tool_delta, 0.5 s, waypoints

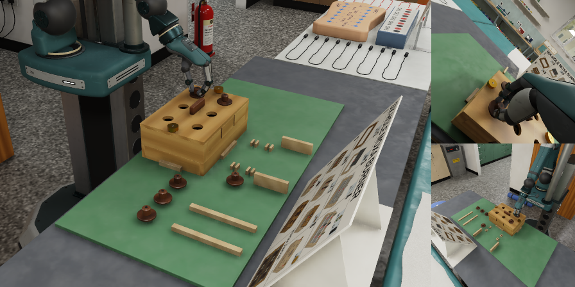R -33 541 1133, 2 100 -2, 90 -3 -44, 11, tips 14 34 124, 24 60 125, 6 60 125. Base. Camera 664, 2 53 85, 100 -3 0

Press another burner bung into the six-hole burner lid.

R500500496500500500489t500504499i499499499m500498499 B500500500
